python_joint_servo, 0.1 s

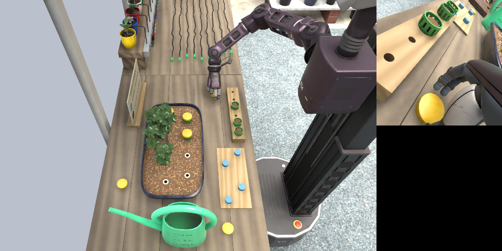R joints 58 66 -93 85 124 -51 -96, 393 -286 22, 0 -1 -100, 0 100 -1, 49, tips 13 9 104, 20 70 105, 6 70 105, -8 34 55, -18 33 50. Torso joints 721. Base. Camera 533 683 1060, 0 -60 -80, -100 1 -1
arm.servo_j([1.008, 1.160, -1.629, 1.477, 2.167, -0.887, -1.671])
arm.gripper.move(0.049)
arm.move_thumb(0.013, 0.009, 0.104)
arm.move_index(0.020, 0.070, 0.105)
arm.move_middle(0.006, 0.070, 0.105)
arm.move_ring(-0.008, 0.034, 0.055)
arm.move_little(-0.018, 0.033, 0.050)
torso.move(0.721)
base.move(0.000, 0.000, 0.000)

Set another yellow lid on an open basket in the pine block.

arm.servo_j([0.991, 1.149, -1.625, 1.459, 2.173, -0.879, -1.688])
arm.move_thumb(0.012, 0.009, 0.104)
arm.move_ring(-0.008, 0.034, 0.056)
arm.move_little(-0.017, 0.033, 0.049)
